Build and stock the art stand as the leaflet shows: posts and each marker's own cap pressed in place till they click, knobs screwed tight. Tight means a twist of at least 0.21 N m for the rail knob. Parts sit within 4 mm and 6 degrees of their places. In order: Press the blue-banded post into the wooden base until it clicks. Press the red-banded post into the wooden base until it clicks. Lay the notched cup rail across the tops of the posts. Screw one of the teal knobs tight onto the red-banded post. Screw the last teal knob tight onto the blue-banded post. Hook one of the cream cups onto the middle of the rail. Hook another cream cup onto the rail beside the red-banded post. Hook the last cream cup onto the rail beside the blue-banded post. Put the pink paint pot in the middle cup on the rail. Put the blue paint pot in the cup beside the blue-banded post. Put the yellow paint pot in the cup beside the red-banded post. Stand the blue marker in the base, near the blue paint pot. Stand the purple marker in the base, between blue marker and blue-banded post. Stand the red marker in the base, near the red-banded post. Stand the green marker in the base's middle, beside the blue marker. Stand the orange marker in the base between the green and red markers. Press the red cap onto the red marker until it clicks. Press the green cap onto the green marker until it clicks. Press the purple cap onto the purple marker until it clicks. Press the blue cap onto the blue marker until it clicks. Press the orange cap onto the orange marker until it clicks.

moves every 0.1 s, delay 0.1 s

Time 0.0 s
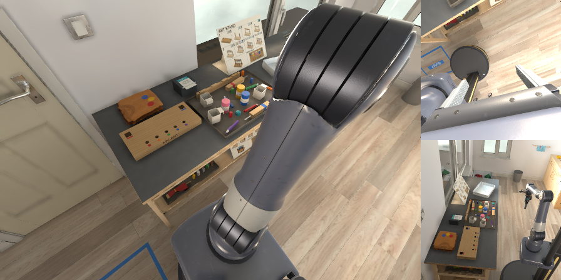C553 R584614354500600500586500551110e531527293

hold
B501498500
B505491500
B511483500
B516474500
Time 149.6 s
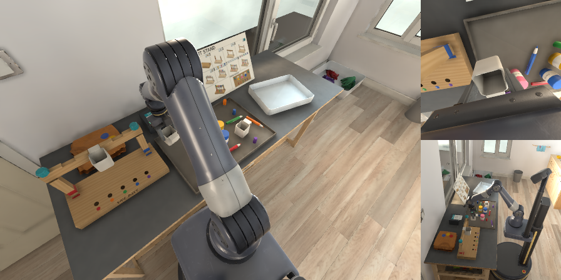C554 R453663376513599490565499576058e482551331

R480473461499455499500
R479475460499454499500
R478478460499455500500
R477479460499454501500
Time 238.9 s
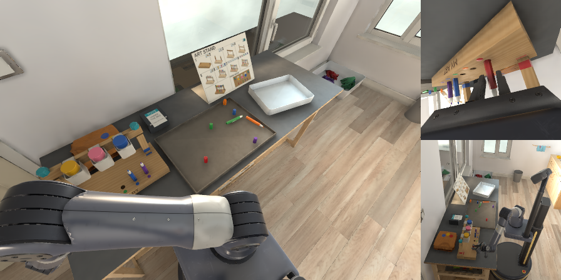C553 R386677309488558581401501485026e438571267

R509485484
R516482487500501500500
R527482497499503499500
R539484511499505497500
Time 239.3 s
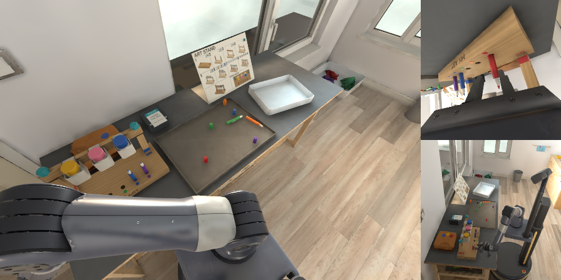C553 R391670303488558581401501485036e442566264

R550487525497508495500
R556491535496513494500
R558494540494517492500
R557497541491520491500
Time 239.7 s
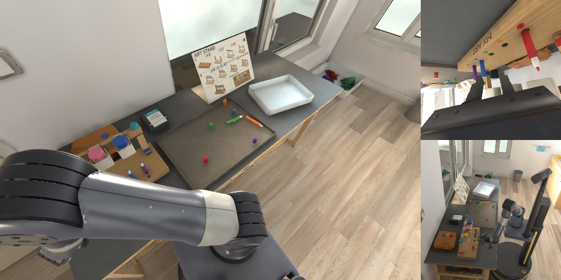C553 R412666314505562578400508500036e449555270

R557498541489523492500
R556499541488523492500
R554501541487522494500
R553502541485522496500
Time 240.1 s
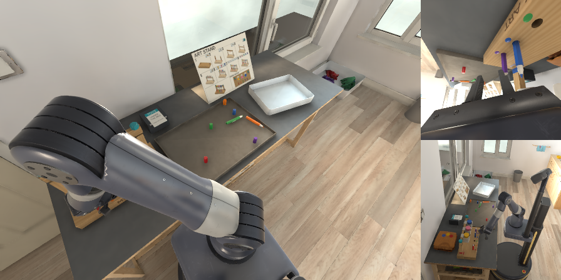C553 R436665331535571561407522529036e455549286

R552502541484521498500
R549502540485520500500
R547502539486519502500
R546503539486518505500
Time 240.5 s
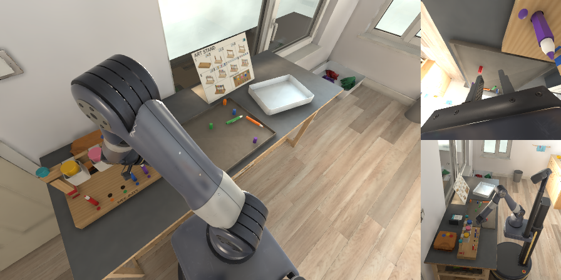C553 R458666349551581529420533550036e465546306

R544503539486516507500
R544504541487515508500
R543505541489515510500
R543505542490515512500
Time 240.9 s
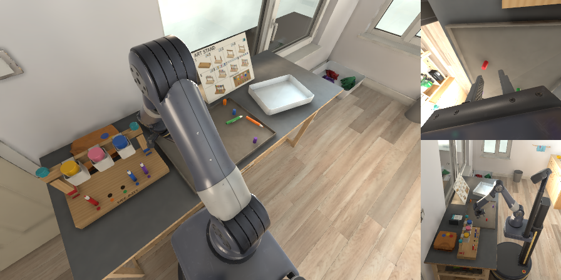C553 R477668366545589499430536561036e479547323

R543505544491514514500
R543506545492513515500
R542507546495513516500
R541507546497512517500
